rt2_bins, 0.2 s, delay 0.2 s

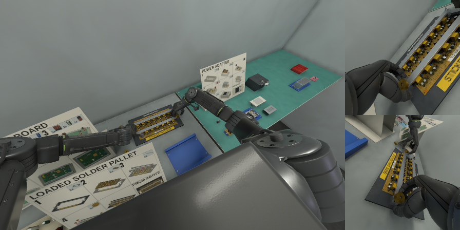R 515 -242 847, 0 0 -100, 23 97 0, 34, tips 13 16 104, 20 63 105, 5 63 105, -8 34 55, -18 33 49. L 494 61 847, 0 0 -100, -99 17 0, 34, tips 13 -16 105, 20 -62 106, 6 -63 105, -8 -34 55, -18 -33 50. Base. Camera 120 -30 1499, 52 -23 -83, -40 -92 0

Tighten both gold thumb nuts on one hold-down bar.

0 128 128 128 128 128 128 147 128 128 128 128 128 128 128 128 128 128 128 128 127 127 128 128 128 128 128 128 169 147 128 128 128 128 128 128 128 128 128 128 128 128 128 128 128 128 128 128
